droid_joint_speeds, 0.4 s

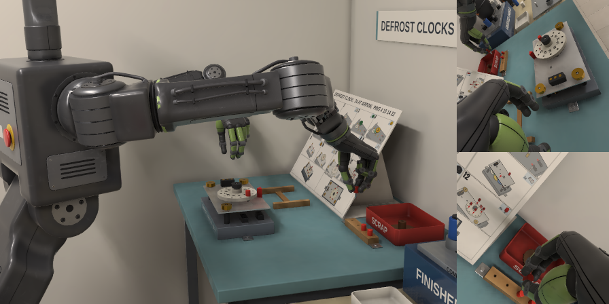R joints 97 34 -111 81 -119 59 -104, 640 -213 113, 1 1 -100, 96 -28 1, 3, tips 15 37 124, 24 55 125, 6 55 125, -10 42 56, -22 41 51. L joints 70 31 -53 58 97 -91 -72, 568 192 130, 1 0 -100, 9 100 0, 47, tips 15 -16 124, 23 -78 126, 6 -78 125, -10 -41 66, -22 -39 60. Torso joints 439. Base. Camera -305 -1091 514, 54 80 -24, 82 -57 -3

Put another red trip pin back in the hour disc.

[0.22, -0.14, -0.02, 0.53, -0.01, 0.61, 0.80, 1.00, 0.002, 0.005, -0.001, -0.002, -0.003, -0.001, -0.002, -0.004, -0.003, 0.000, 0.000, 0.000, 0.000, 0.000, 0.000, 0.00, 0.00, 0.00, -0.01, 0.00, 0.00, 0.00, 0.50, 0.000, 0.000, 0.000, 0.000, 0.000, 0.000, 0.000, 0.000, 0.000, 0.000, 0.000, 0.000, 0.000, 0.000, 0.000, -0.001, 0.000, 0.000, 0.000]
